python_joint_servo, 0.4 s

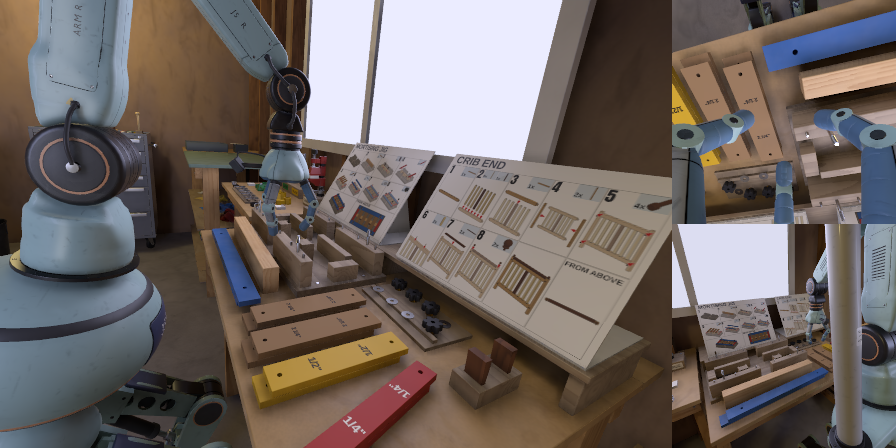R joints 7 -9 136 1 42 -54, 270 -35 158, 0 -1 -100, 68 73 -1, 65, tips 0 -41 146, 35 21 146, -35 20 146. Torso joints 158. Base. Camera 88 -610 340, 45 85 -28, 89 -45 8
arm.servo_j([0.118, -0.164, 2.372, 0.017, 0.741, -0.951])
arm.gripper.move(0.065)
arm.move_thumb(0.000, -0.041, 0.146)
arm.move_index(0.035, 0.021, 0.146)
arm.move_middle(-0.035, 0.020, 0.146)
torso.move(0.158)
base.move(0.000, 0.000, 0.000)

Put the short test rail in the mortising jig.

arm.servo_j([-0.190, -0.110, 2.382, -0.069, 0.681, -0.290])
arm.gripper.move(0.066)
arm.move_index(0.036, 0.021, 0.147)
arm.move_middle(-0.036, 0.021, 0.147)
